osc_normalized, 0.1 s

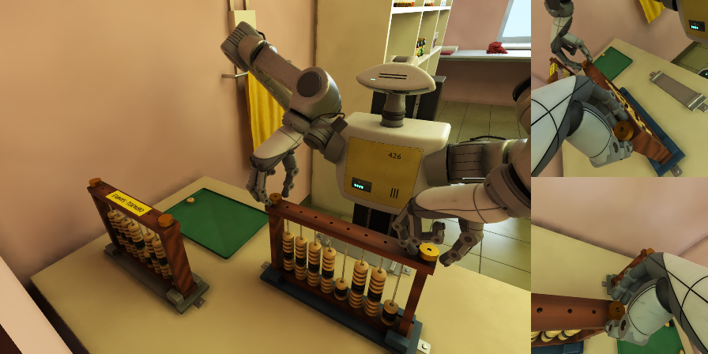R 537 -118 244, -1 -1 -100, 88 -48 0, 31, tips 14 25 134, 25 72 135, 7 74 136, -11 46 62. L 540 184 243, 0 1 -100, 18 98 1, 29, tips 15 -29 133, 26 -75 135, 6 -74 135, -11 -47 60. Base. Camera 946 169 577, -69 -52 -49, -58 82 -6

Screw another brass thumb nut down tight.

[0.000, 0.000, 0.000, 0.001, 0.002, 0.327, 0.40, 0.000, 0.000, 0.000, 0.000, 0.000, 0.000, 0.000, 0.000, 0.000, 0.000, -0.003, 0.012, 0.003, -0.001, 0.003, -0.002, 0.004, 0.332, 0.45, 0.000, 0.000, 0.000, 0.000, 0.000, 0.000, 0.000, 0.000, 0.000, 0.000, 0.007, 0.019, 0.000, 0.000, 0.000]
